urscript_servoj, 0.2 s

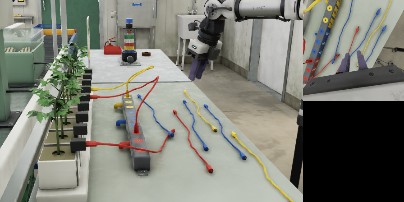R joints -60 106 85 122 72 67 5, 669 -85 166, 13 -29 -95, -92 -40 0, 22. Torso joints 673. Base. Camera 1233 958 432, -35 -89 -29, -93 36 2
servoj([-1.0478, 1.8455, 1.4829, 2.1302, 1.2650, 1.1754, 0.0828])
rq_move(204)
set_torso([0.673])
set_base([0.000, 0.000, 0.0000])

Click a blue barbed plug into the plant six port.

servoj([-0.9399, 1.8295, 1.5052, 2.1687, 1.3218, 1.0904, -0.0184])
